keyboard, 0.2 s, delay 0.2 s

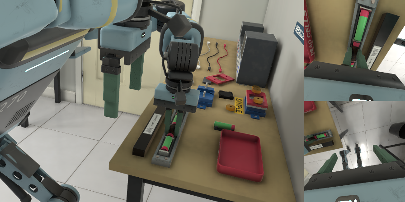R -27 211 463, 0 100 0, -26 0 -97, 110. L 95 412 705, 0 100 0, -97 0 26, 16. Base. Camera 446, 4 42 90, 100 -9 0

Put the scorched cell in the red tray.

L> r13 x16
